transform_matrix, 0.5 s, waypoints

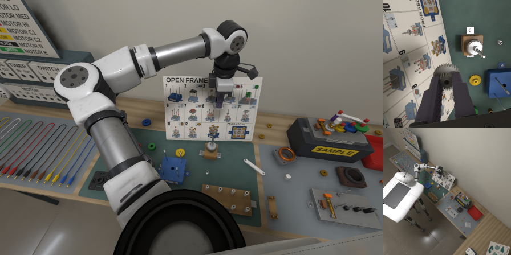R 658 -174 259, 0 0 -100, -99 15 0, 15. Base. Head -9 52. Camera 244 -11 665, 61 -9 -79, -15 -99 0
matrix: -0.149 -0.989 0.003 0.658 -0.989 0.149 0.000 -0.174 0.000 -0.003 -1.000 0.259; gripper: 0.015
base: 0.000 0.000 0.000
head: -0.150 0.909

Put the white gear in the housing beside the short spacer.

matrix: -0.217 -0.976 -0.002 0.519 -0.976 0.217 0.000 -0.320 0.000 0.002 -1.000 0.204; gripper: 0.000
head: -0.151 0.909
